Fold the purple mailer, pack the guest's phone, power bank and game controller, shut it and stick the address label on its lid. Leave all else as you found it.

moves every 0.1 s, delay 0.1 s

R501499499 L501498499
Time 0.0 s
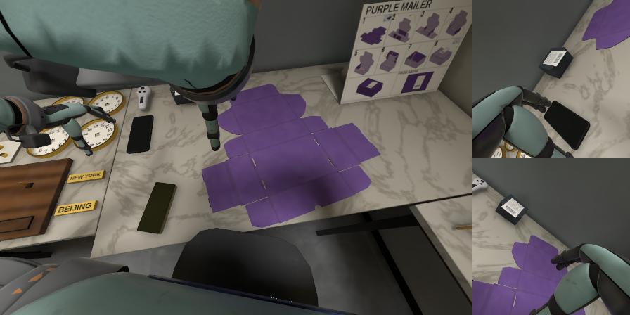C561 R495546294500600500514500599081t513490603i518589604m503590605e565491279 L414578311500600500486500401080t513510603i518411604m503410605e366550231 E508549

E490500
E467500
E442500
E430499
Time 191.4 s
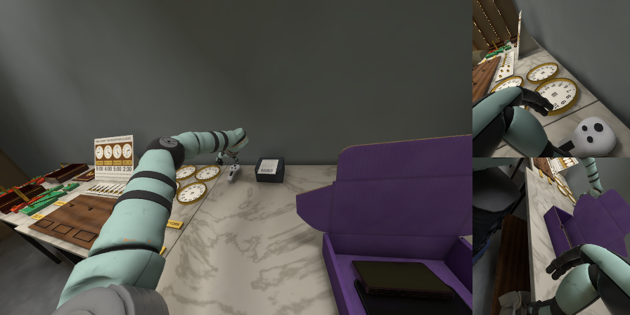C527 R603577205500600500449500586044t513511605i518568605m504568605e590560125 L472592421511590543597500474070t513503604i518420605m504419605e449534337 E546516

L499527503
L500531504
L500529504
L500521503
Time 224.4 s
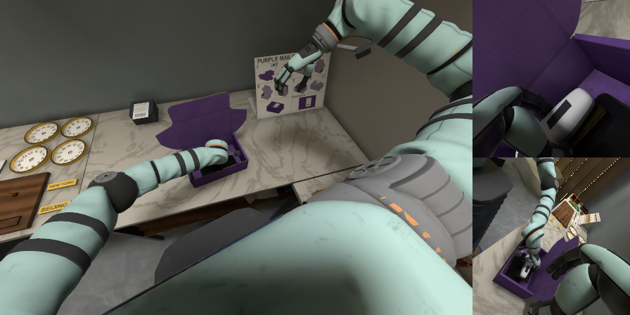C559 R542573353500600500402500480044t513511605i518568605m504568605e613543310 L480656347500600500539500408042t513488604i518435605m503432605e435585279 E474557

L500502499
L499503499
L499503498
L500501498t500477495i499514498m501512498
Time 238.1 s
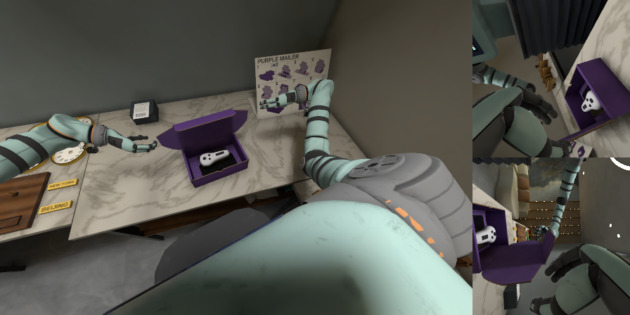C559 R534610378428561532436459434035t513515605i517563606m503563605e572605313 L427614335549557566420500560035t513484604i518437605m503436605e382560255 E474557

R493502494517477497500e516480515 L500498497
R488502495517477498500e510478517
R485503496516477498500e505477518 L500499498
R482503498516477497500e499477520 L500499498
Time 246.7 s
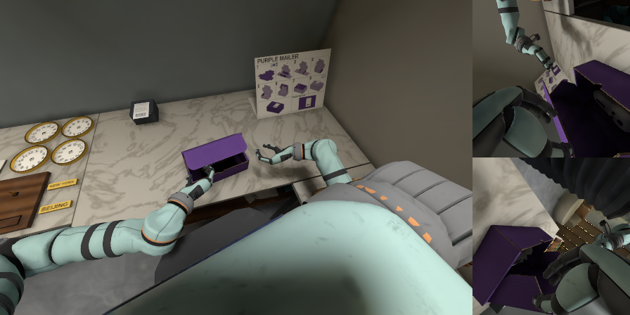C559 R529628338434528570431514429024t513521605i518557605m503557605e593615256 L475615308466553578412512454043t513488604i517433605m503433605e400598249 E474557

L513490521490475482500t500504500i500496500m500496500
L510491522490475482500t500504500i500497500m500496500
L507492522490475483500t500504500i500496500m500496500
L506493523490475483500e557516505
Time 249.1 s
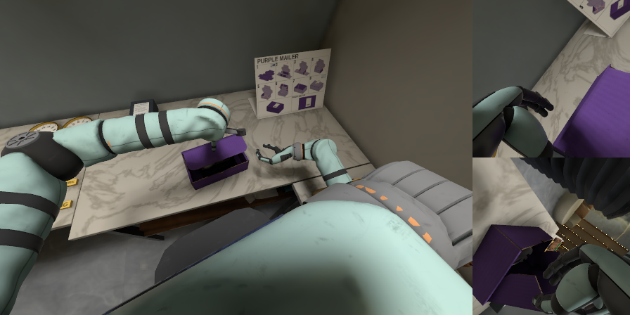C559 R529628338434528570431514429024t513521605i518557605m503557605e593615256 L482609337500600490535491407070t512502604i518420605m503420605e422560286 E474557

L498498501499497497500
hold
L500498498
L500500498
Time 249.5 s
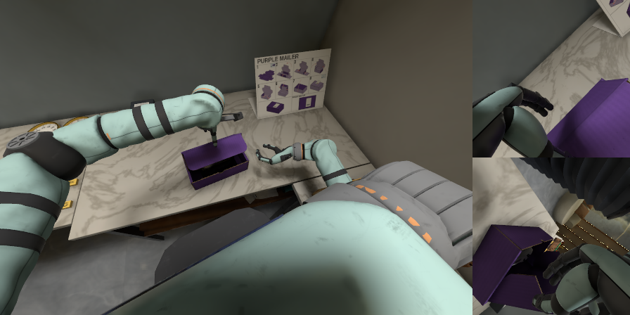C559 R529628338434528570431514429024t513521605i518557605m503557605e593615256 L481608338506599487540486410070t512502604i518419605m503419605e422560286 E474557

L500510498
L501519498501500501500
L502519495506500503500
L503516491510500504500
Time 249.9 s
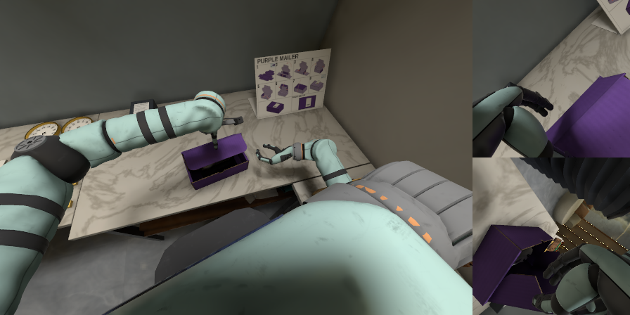C559 R529628338434528570431514429024t513521605i518557605m503557605e593615256 L482614338505599489541488409070t512502604i518419605m503419605e423564285 E474557

L503514489512500505500
L503514490512500505500
L503515492510500504500
L502517495509500504500
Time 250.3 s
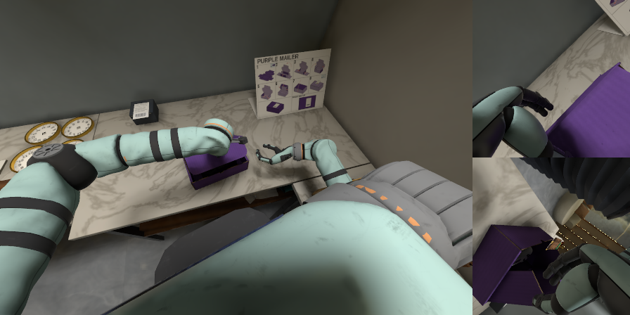C559 R529628338434528570431514429024t513521605i518557605m503557605e593615256 L483621335497600507541507409071t512503604i518419605m503419605e424569285 E474557

L501517497508500504500t501499500
L499517498507500503500
L499517499506500502500t501498501
L499517500505500502500t501497501
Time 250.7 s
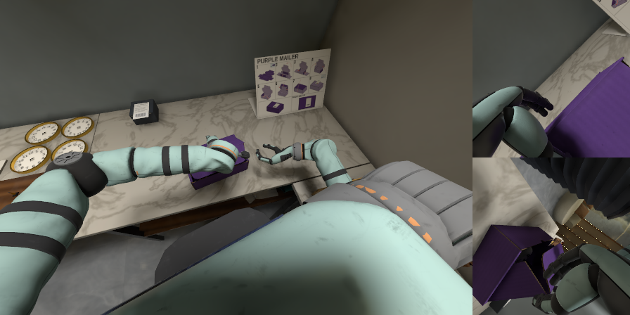C559 R529628338434528570431514429024t513521605i518557605m503557605e592615256 L483629335492598518540519410072t512504604i518419605m503419605e427574283 E474557

L498517501504500502500t501496501
L498517502504500502500t501494501
L499517498508500504500
L501515493509500504500t501494501
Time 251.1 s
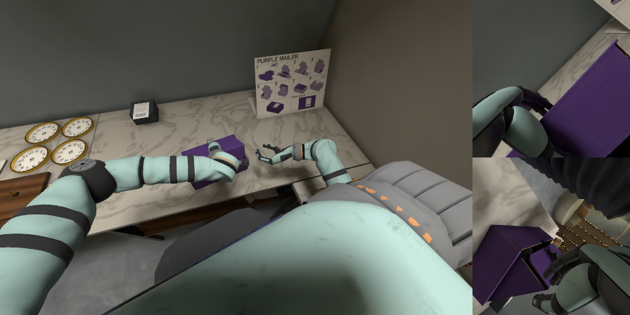C559 R529628338434528570431514429024t513521605i518557605m503557605e592615256 L483637335489596525539527412073t513505604i518419605m503419605e429579282 E474557

L502512492499500499500t500494501e502516492
L503509492489500494500t500497501i500500501m500499501
L504504490483500492500m501500501
L505499489481500492500t500499501i500500501m501500501
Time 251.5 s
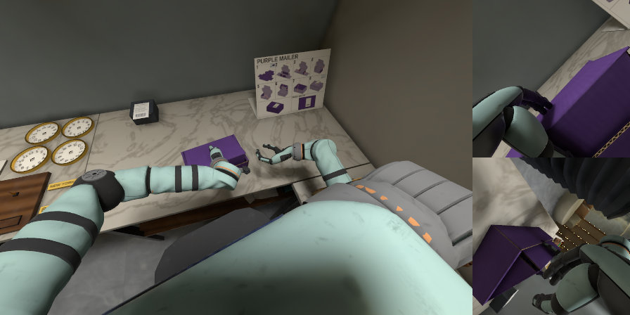C559 R529628338434528570431514429024t513521605i518557605m503557605e592615256 L484642332491598520540522411075t513502605i518415605m503414605e429583280 E474557

L505497488481500491500t499503500i500500501
L505497489482500492500t499505499
L504501492489500495500m500504501
L501505496
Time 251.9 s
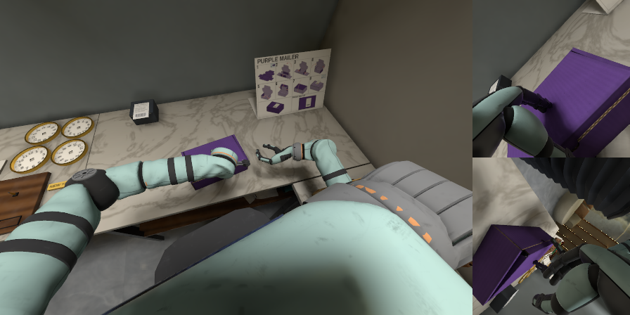C559 R529628338434528570431514429024t513521605i518557605m503557605e593615256 L487641327503600493541493409079t513505605i518415606m504412605e427582279 E474557

L500506498t500501500m500505501
L500505499
L499503499
L499498499m500504500
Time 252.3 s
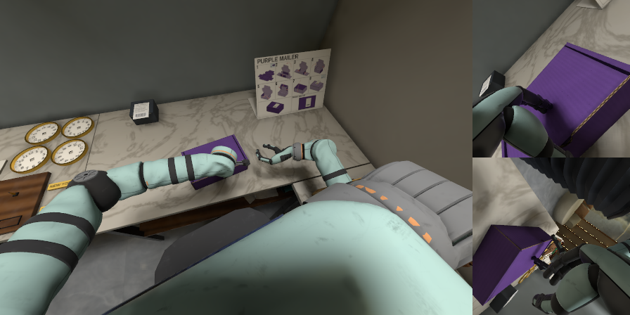C559 R529628338434528570431514429024t513521605i518557605m503557605e592615256 L488643327503600493541492409079t512507604i518416606m504414605e428583279 E474557

L499486499m499504501e497491505
L499472499m499502500
L500465499m500499500
L500468499m500498499
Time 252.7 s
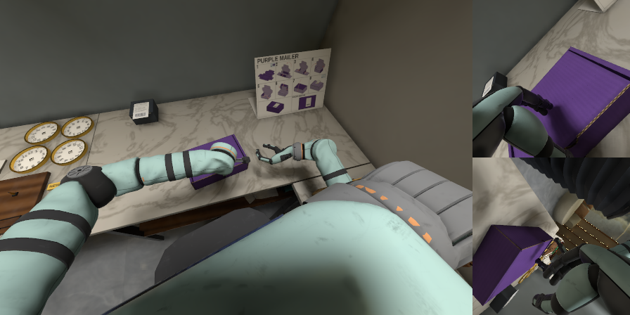C559 R529628338434528570431514429024t513521605i518557605m503557605e593614256 L487635326504600492541491409077t513506604i518416606m503417606e426578281 E474557

L500481498m500498500
hold
L499498499m500499500
hold
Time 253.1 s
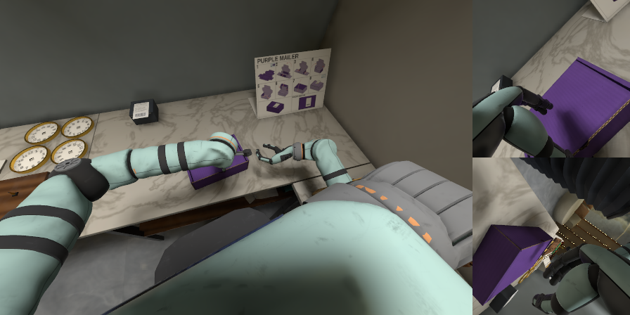C559 R529628338434528570431514429024t513521605i518557605m503557605e593615256 L488629326504600492541491409078t513506605i518416606m503415605e425576282 E474557

hold
hold
B501505503
B505516511
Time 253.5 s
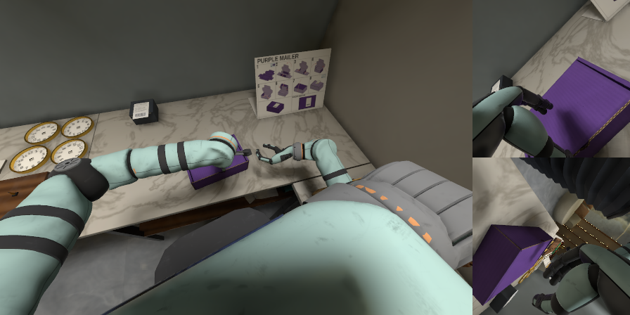C559 R528628338434528570431514429024t513521605i518557605m503557605e592615255 L487629326503600492541491409078t513506604i518416606m503415605e424576282 E474557

B509530521
B512542529
B514549534
B515551535
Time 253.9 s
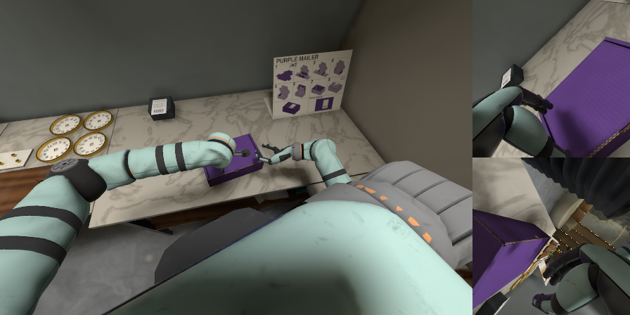C559 R527628337434528570431514429024t513521605i518557605m503557605e591615255 L486629326504600492541491409078t513506604i518416606m503415605e423576281 E474557

B514546532
B511536526
B506522516
B503510507
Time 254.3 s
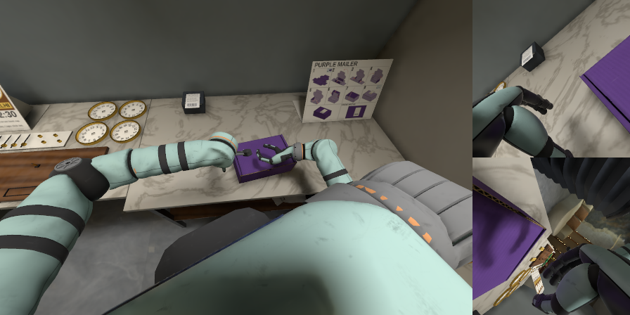C559 R530628338434528570431515429024t513521605i518557605m503557605e596614255 L489629326505600492541491409078t513506604i518416606m503415605e429575282 E474557

B505511508
B512523517
B518535527
B521543533
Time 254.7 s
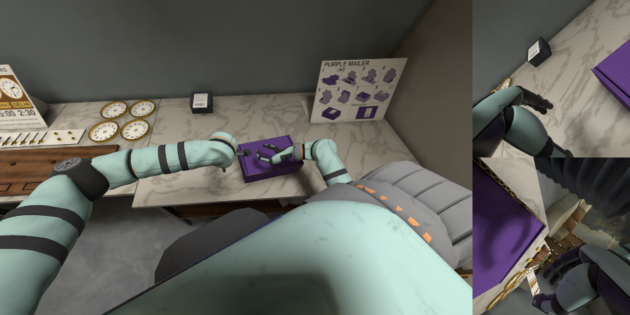C559 R526628338434527570431513429024t513521605i518557605m503557605e587615256 L485629326502600492541492409078t513506604i518416606m503415605e419576282 E474557

B523547535
B522544533
B518536528
B512524519
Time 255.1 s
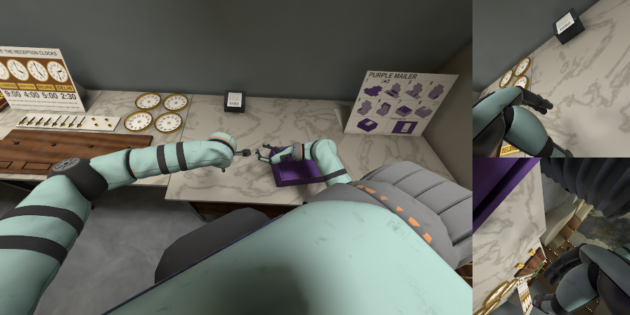C559 R530628338434528570431515429024t513521605i518557605m503557605e597614255 L489629326505600492541491409078t513506604i518416606m503415605e429575282 E474557

B505511509
B505509507
B513518514
B521530524
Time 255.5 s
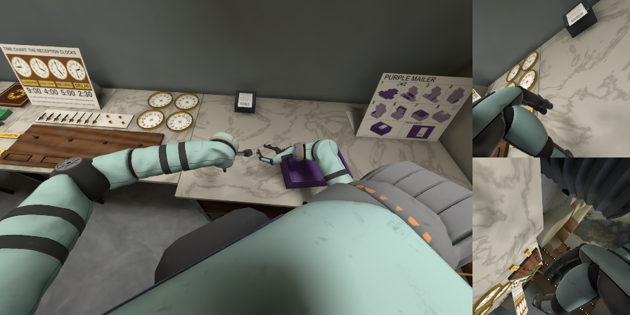C559 R528628338434527570431514429024t513521605i518557605m503557605e592614255 L487628326503600492541492409078t513506604i518416606m503415605e424576283 E474557

B527539531
B530543534
B529542533
B525536529
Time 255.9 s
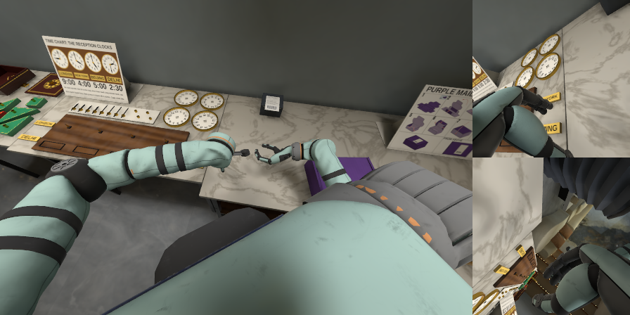C559 R528628337434528570431514429024t513521605i518557605m503557605e597615253 L487629326505600492541491409078t513506604i518416606m503415605e429576281 E474557

B517525521
B508513511
hold
hold
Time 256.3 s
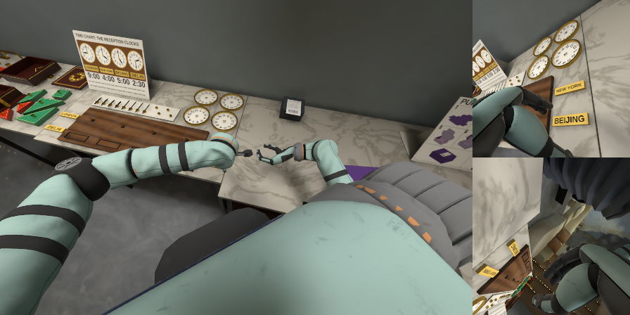C559 R530628338434528570431514429024t513521605i518557605m503557605e594614255 L489629326504600492540491409078t513506604i518416606m503415605e427575282 E474557

hold
hold
hold
hold
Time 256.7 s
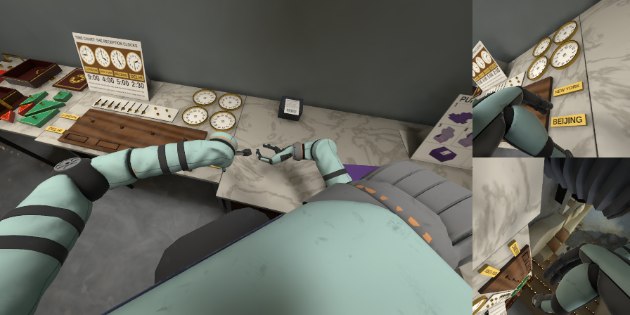C559 R529628338434528570431514429024t513521605i518557605m503557605e593615256 L487629326504600492541491409078t513506604i518416606m503415605e425576282 E474557

hold
hold
hold
R509492511496509510500
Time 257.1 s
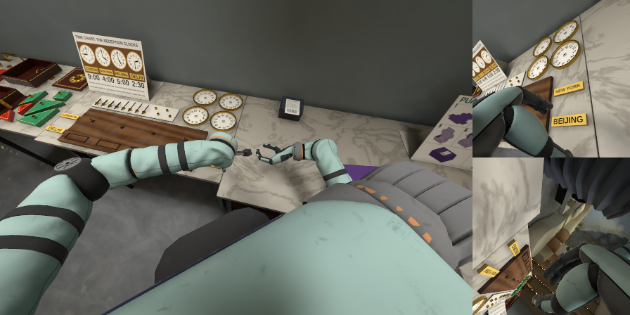C559 R529628338434528570431514429024t513521605i518557605m503557605e592614256 L487629326504600492541491409078t513506604i518416606m503415605e425576282 E474557

R517485523492518520500i500501500m500501500
R520484527490522522500
R520487527490522523500
R520491526491522523500
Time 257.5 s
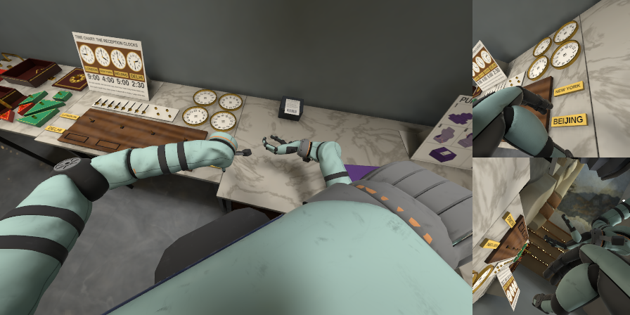C559 R537623349447521582415484450025t513521605i518558605m503558605e588617254 L487629326504600492541491409078t513506604i518416606m503415605e425576282 E474557

R521494527491523523500t500499500
R521497527490523523500e480508500
R520499527490522523500e481507502
R520503528491523523500e473508505
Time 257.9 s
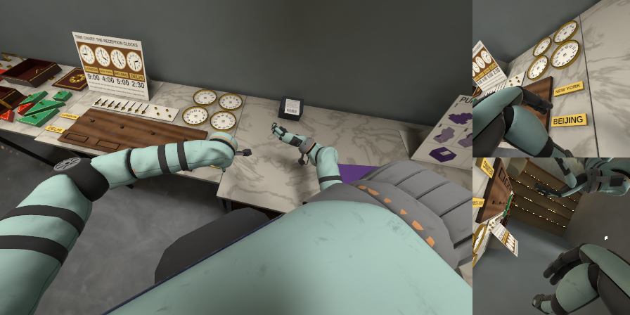C559 R548621363473521594418445488025t513520605i518558605m503558605e577621254 L487629326504600492541491409078t513506604i518416606m503415605e425575282 E474557

R520506528491523523500t500499500i500501500m500501500
R520509528490523523500
R520512528490523523500
R521515528490523523500
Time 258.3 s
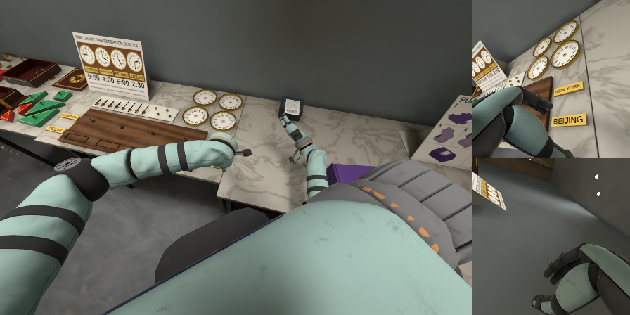C559 R557626375493528596440422519027t512520605i518559605m503559605e567624257 L487629326504600492541491409078t513506604i518416606m503415605e425576282 E474557

R521518528490523523500e472503521
R521522529490523523500e477501525
R521525529490523522500e476499530
R521528529489523522500e471496536
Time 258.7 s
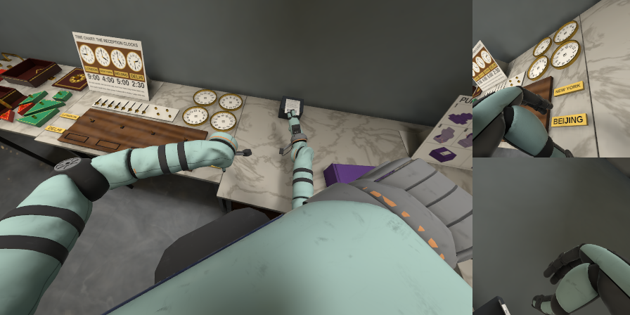C559 R569637390514545588486413547027t512519605i518559605m503559605e553625270 L488629326504600492541491409078t513506604i518416606m503415605e425576282 E474557

R519529527490521521500
R510518515493513513500
R502504504497505505500
hold
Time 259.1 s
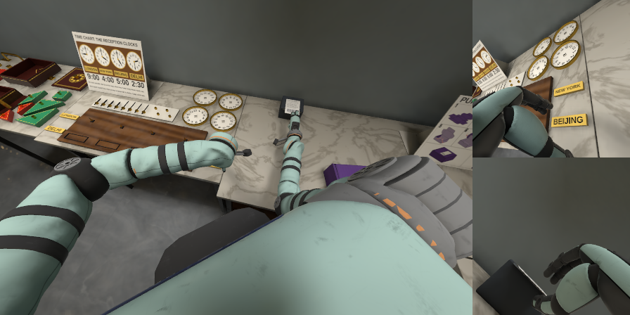C559 R574647397520557580514418556027t512519605i518559605m503559605e544623281 L488629326504600492541491409078t513506604i518416606m503415605e426575282 E474557

R500497498
R500498500
R501499507
R504500515
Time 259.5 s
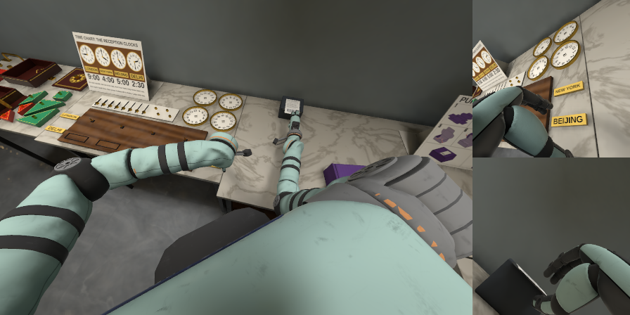C559 R574646399520557580514418555027t512519605i518559605m503559605e544623283 L488629326504600492541491409078t513506604i518416606m503415605e425576282 E474557

R505500517
R505500517
R505500517e500491524
R504499516e499490524
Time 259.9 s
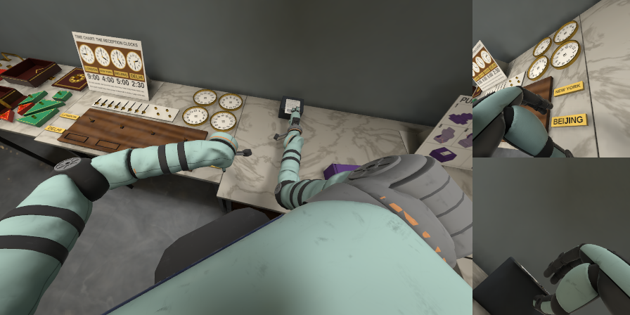C559 R577648407520557580514418555027t512519605i518559605m503559605e545619293 L488629326504600492541491409078t513506604i518416606m503415605e425576282 E474557

R502498509
R500498502
hold
Rt500504500i500498500m500498500
Rt500506500i500495500m500495500
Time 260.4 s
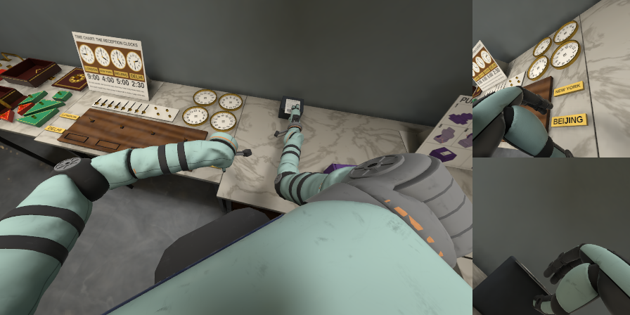C559 R578648410520557580514418555027t512519605i518559605m503559605e545618296 L488629326504600492541491409078t513506604i518416606m503415605e425576282 E474557

hold
Rt500505500i500495500m500495500
Rt500505500i500495500m500495500
Rt500505500i500495500m500495500
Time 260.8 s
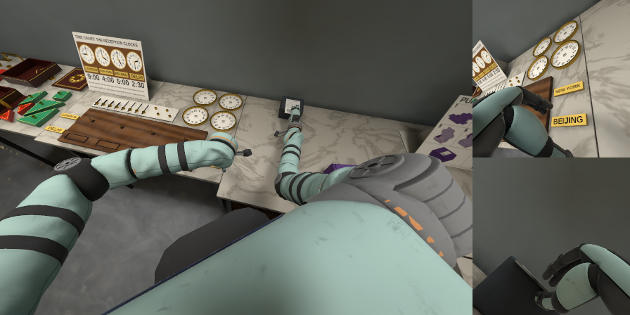C559 R578648410520557579514418556015t513526605i518554605m503554605e545618296 L488629326504600492541491409078t513506604i518416606m503415605e425576282 E474557

Rt500505500i500495500m500495500
Rt500505500i500495500m500495500
Rt500505500i500495500m500495500
Rt500505500i500495500m500495500
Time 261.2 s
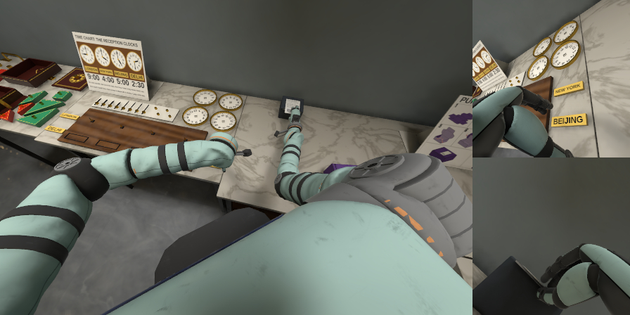C559 R578648410520557579514418555005t513531605i518549605m503548605e545618296 L488629326504600492541491409078t513506604i518416606m503415605e425576282 E474557

Ri500497500m500499500
Rt501507497i499496498m500498498
Rt501512495i499493497m500496497
Rt502514494i499491496m501495497
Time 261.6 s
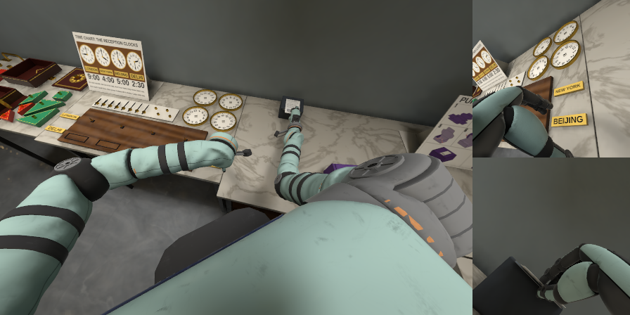C559 R578648410520557580514418555001t513533605i518546606m503547606e545618297 L488629326504600492541491409078t513506604i518416606m503415605e426576282 E474557

hold
Rt501510496i499491496m501494497
R500498499
R500492500
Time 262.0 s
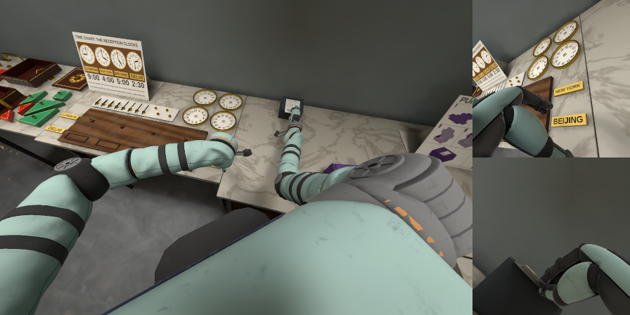C559 R578647410520557580514418555000t513535604i518546605m504547605e545618297 L488629326504600492541491409078t513506604i518416606m503415605e425576282 E474557

R500486501e498500499
R500482501m500496499
R500481500
R500481500
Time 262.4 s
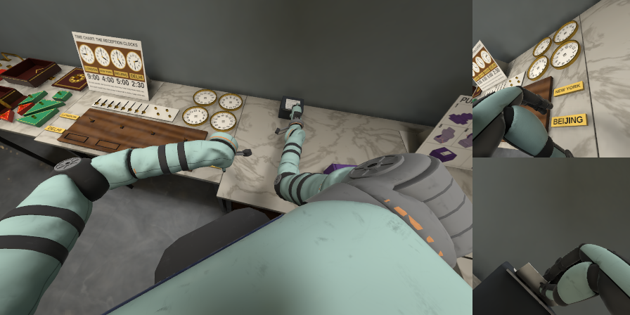C559 R578642411520557579514418556000t513536603i518545605m504545604e546619295 L488629326504600492541491409078t513506604i518416606m503415605e425575282 E474557

R500479501
R501474503
R502469503501500499500
R501467503502500499500
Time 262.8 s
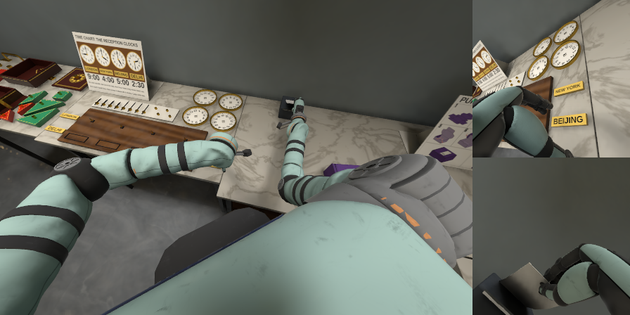C559 R578632412520557579514418556000t513536603i518544605m504545605e551620294 L488629326504600492541491409078t513506604i518416606m503415605e425576282 E474557

R500467503
R501467502502500500500
R500469502
R499480501502499500500
